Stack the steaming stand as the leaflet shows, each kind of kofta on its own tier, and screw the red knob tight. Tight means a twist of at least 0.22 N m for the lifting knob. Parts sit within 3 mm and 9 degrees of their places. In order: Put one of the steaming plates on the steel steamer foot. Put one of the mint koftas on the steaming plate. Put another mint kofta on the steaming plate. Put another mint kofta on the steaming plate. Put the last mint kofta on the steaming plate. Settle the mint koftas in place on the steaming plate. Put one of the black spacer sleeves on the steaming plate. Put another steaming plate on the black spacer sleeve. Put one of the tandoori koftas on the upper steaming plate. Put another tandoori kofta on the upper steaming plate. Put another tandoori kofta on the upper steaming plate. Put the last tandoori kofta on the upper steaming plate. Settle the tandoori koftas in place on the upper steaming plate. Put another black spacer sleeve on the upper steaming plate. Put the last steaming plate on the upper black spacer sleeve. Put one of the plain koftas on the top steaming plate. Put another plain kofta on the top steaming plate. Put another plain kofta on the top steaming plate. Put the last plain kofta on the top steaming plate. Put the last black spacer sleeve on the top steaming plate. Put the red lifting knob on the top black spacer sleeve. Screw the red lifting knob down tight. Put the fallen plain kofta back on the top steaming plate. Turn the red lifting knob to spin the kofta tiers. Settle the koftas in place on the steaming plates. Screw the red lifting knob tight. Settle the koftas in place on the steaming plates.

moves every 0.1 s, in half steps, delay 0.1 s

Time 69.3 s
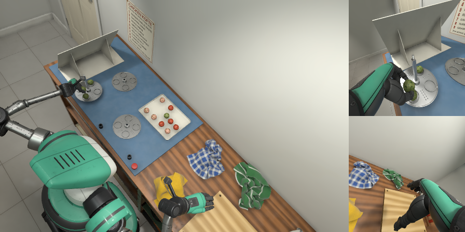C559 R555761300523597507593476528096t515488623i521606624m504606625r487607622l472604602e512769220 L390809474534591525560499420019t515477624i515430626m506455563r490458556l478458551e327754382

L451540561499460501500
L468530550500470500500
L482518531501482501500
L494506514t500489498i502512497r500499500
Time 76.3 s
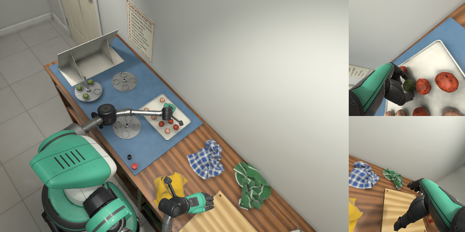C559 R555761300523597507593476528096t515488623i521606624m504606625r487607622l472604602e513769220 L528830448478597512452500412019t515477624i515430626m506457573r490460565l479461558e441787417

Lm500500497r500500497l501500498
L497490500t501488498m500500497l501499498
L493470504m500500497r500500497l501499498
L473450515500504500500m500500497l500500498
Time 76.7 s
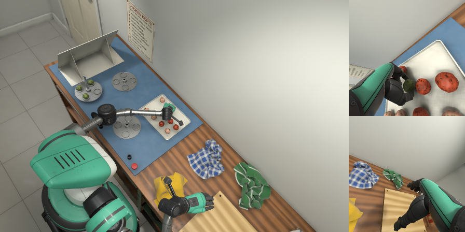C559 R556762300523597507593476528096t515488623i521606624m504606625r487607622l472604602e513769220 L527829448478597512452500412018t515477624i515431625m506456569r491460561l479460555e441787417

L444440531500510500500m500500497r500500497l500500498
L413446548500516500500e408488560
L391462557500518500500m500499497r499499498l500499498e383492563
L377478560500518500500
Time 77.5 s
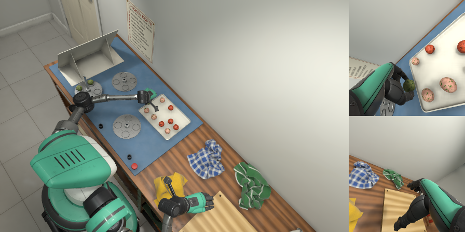C559 R555761301523597507593476528096t515488623i521606624m504606625r487607622l472604602e513769220 L493816464480597516439501421019t515477624i515431625m506455563r490459557l479459552e403785433

L362502527499496501500r500498499e366478490
L362502524499490501500
L362504521499488501500
L362504524499486501500
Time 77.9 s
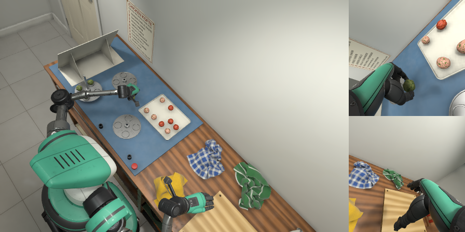C559 R555761300523597507593476528096t515488623i521606624m504606625r487607622l472604602e512769220 L466816470480597516440501420019t515477624i515431625m506455563r490457556l478458551e377782432

L364504528499484501500
L366504534500484500500
L368504538500484500500
L375502540499484501500
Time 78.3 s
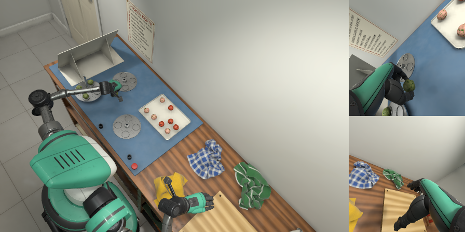C559 R555761300523597507593476528096t515488623i521606624m504606625r487607622l472604602e512769220 L438817476479597514448501415019t515477624i515431625m506455563r490457556l478458551e354774422

L385500539499484501500
L406500532499486501500e461474460
L432498521500488500500e474484470
L460498510500492500500e482496481
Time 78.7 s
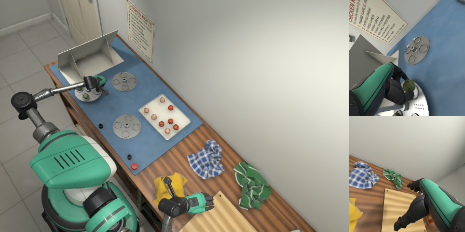C559 R555761300523597507593476528096t515488623i521606624m504606625r487607622l472604602e513769220 L415817483477597511457500410019t515477624i515431625m506455563r490457556l478458551e342766412

L482498504
hold
hold
hold
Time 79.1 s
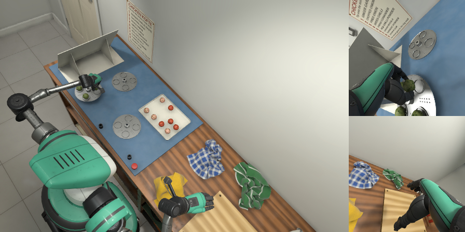C559 R555761300523597507593476528096t515488623i521606624m504606625r487607622l472604602e512769220 L410817484477597510461500408019t515477624i515431625m506455563r490457556l478458551e340765409

hold
hold
L503512500t500490498i501510498
L504526502t500492498i501508498
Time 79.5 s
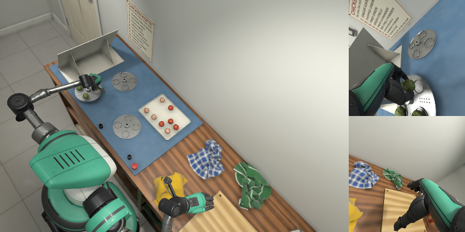C559 R555761300523597507593476528096t515488623i521606624m504606625r487607622l472604602e512769220 L410817484476597510460500408019t515477624i515431625m506455563r490457556l478458551e340765409

L504534502t500493499i501507499r500500501
L501530501t501495499i501505499m500500501
L500518500t500498500i500502500m500500501r499500500
L500508500t500501500i499500500m500500499r500500499
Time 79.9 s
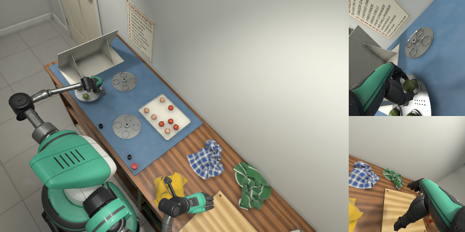C559 R555761301523597507593476528096t515488623i521606624m504606625r487607622l472604602e512769220 L410823485476597510460500408019t515477624i515430625m506455563r490457557l478458551e341766410

Lt500501500i500499500m500500499
Lt500502500i500498500
Lt500502500i500498500
Lt500505500i500495500m500500502r500500501l500501501
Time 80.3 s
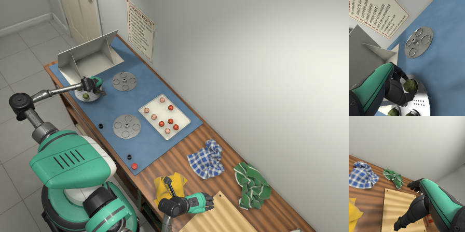C559 R555761300523597507593476528096t515488623i521606624m504606625r487607622l472604602e512769220 L410824485476597510460500408022t515479625i515428626m506455563r490457556l478458551e341766411

Lm500501506r500503503
Lm500502507r500502506l501502505
Lm500501507r500501504l500501504
Lm500500506r500500503
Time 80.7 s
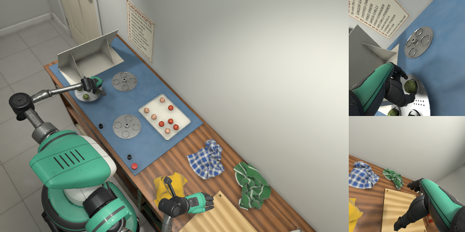C559 R555761300523597507593476528096t515488623i521606624m504606625r487607622l472604602e512769220 L410824485476597510460500408028t515483625i514424626m506457569r490460560l479460554e341766411

Lr500500502l501502503
Ll501501503
Lr500500502
Lm500500501r500500502
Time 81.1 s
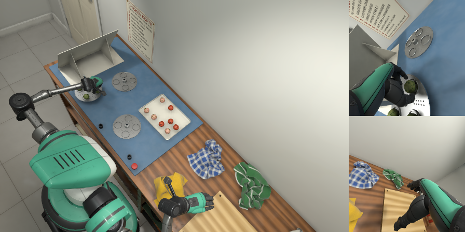C559 R555761300523597507593476528096t515488623i521606624m504606625r487607622l472604602e512769220 L410824485476597510460500408028t515483625i515424626m506457574r490460563l479461558e341766411

Ll500500501
L500488500r500500502l500500501
L500468500500502500500l500500501
L504450507500506500500
L508444517499514499500
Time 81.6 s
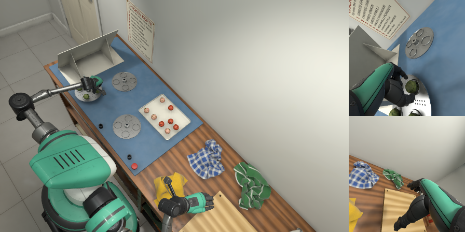C559 R555761301523597507593476528096t515488623i521606624m504606625r487607622l472604602e512769220 L411821485476597510460500408028t515484625i515424626m506457574r491460565l479461559e341766410

L515450533500522497500
L517462553499528496500
L515464571497532494500t500503500i500496500
L507456585496532493500
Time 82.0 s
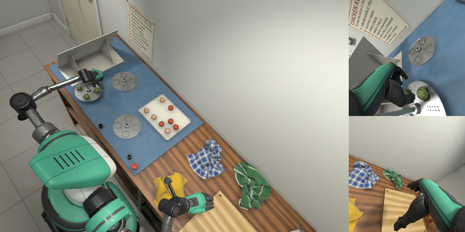C559 R555761300523597507593476528096t515488623i521606624m504606625r487607622l472604602e512769220 L413812491479597512448500414028t515484625i515424626m506457574r490460566l479461559e343767412

L491456580496532493500
L473468559495532491500
L453490529495536491500
L436516500493540493500
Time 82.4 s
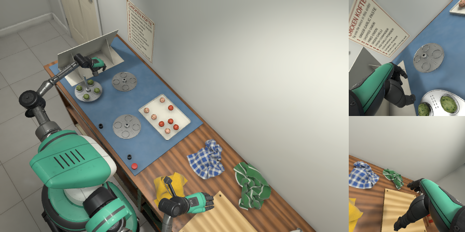C559 R556762301523597507593476528096t515488623i521606624m504606625r487607622l472604602e512769220 L412804506487598511431499428033t515486624i515420626m506457574r490460566l479461559e349770419

L430536479493544493500
L433548465494544494500
L446546463496536496500
L462538470496526498500
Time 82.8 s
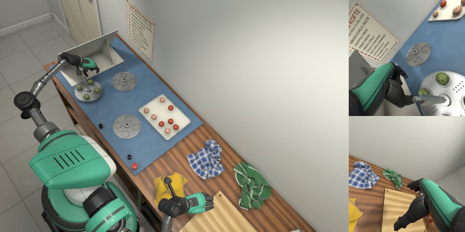C559 R555761300523597507593476528096t515488623i521606624m504606625r487607622l472604602e512769220 L400810503495599509413500451033t515486624i515420626m506457574r490460566l479461559e344768414

L481524480497516500500
L492510489
hold
L500500500
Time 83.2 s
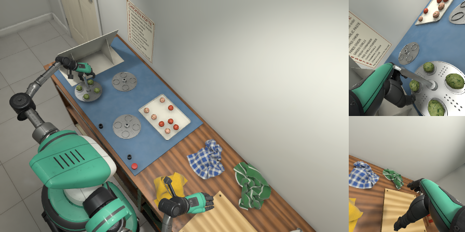C559 R555761300523597507593476528096t515488623i521606624m504606625r487607622l472604602e512769220 L395815499497600508407500463033t515486624i515420626m506457574r490460566l479461559e341767411

hold
hold
hold
L504510502t500498500i500502500
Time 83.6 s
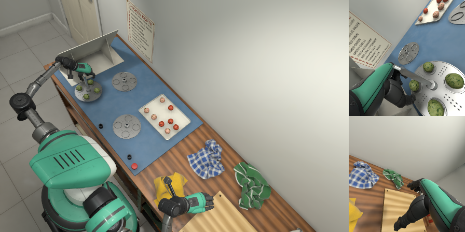C559 R555761301523597507593476528096t515488623i521606624m504606625r487607622l472604602e512769220 L395815499497600508407500462033t515486624i515420626m506457574r490460566l479461559e341767411

L510522504t501493499i501506499m500500498r500500499l500500499
L511534506t500497500i500503500m500499500r500500501l500499500
L508536506t500496500i500503500r499500500
L506532503t500501500i500499500m500500501r500500501l500500501
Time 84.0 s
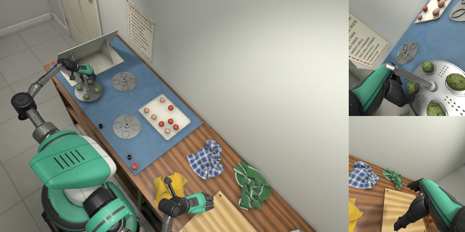C559 R555761300523597507593476528096t515488623i521606624m504606625r487607622l472604602e512769220 L396820500497600508407500462027t515482624i515424625m506456574r490460566l479461559e342767412

L504524502t500501500
L501514499
hold
hold
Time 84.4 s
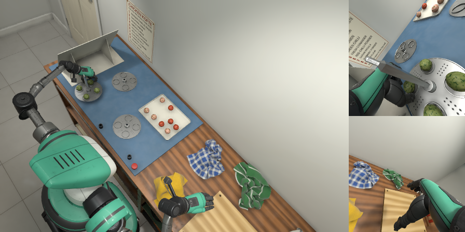C559 R555761300523597507593476528096t515488623i521606624m504606625r487607622l472604602e512769220 L397825500497600508407500463028t515483624i515423625m506456574r490460566l478461560e343768413

Lt500497500i500502500
Lt500495500i500504500
Li500504500
Lt500496500i500504500
Lt500496500i500504500
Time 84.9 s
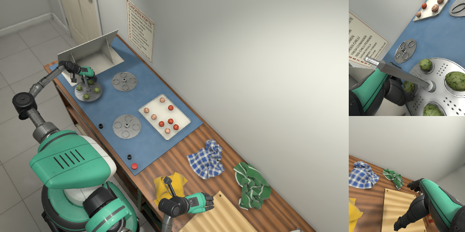C559 R555761300523597507593476528096t515488623i521606624m504606625r487607622l472604602e512769220 L397825500497600508407500463022t515479624i515427625m506457574r491460566l478461560e343768413

Li500504500
Lt500498500i500502500
Lt500495499i500505499m500500497r500500497l501500497
hold
Lt501494499i501506499m500500497
Lm500500497r499500497l500500497
Lm500500497
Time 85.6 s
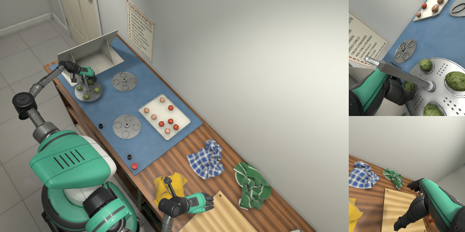C559 R555761300523597507593476528096t515488623i521606624m504606625r487607622l472604602e512769220 L397825500497600508407500463020t515477624i515429625m507457571r491460563l479461557e343768413

L500498500t500494499m500500497r500500497
L500496500m500500497r500499498l500499499
L500494500
hold
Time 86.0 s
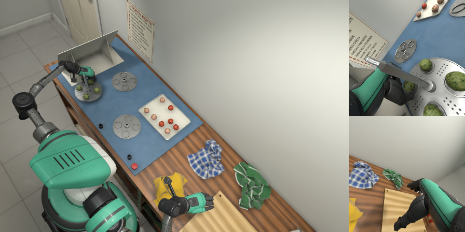C559 R555761300523597507593476528096t515488623i521606624m504606625r487607622l472604602e512769220 L397824500497600508407500463020t515477624i515429625m507456568r490460560l479461555e343768413

L499498499
L497502497
hold
L497502497
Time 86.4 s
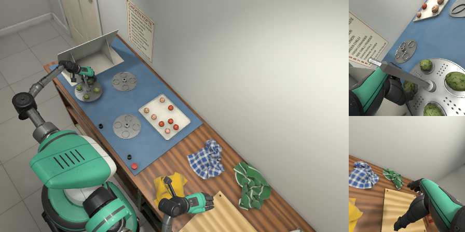C559 R555761300523597507593476528096t515488623i521606624m504606625r487607622l472604602e512769220 L396824500497600508407500463020t515477624i515429625m507456566r490459560l478460554e343768413

L499502499t500495499i500504499r500499499l500500499
Lt500498500i500501500r500500499l500500499
Lt500501500i500499500r500501500l500500501
Lt500502500i500499500r500501501l500500501
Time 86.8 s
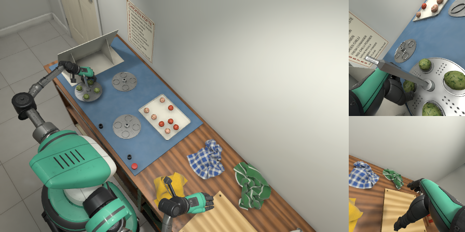C559 R555761300523597507593476528096t515488623i521606624m504606625r487607622l472604602e512769220 L396825499497600508407500463020t515477624i515428625m507456566r490458559l478460554e342768412

Lt500502500i500498500
Lt500503500i500498500
L500500500t500504500i500496500
Lt500504500i500498500m500500503r500500502l500500502
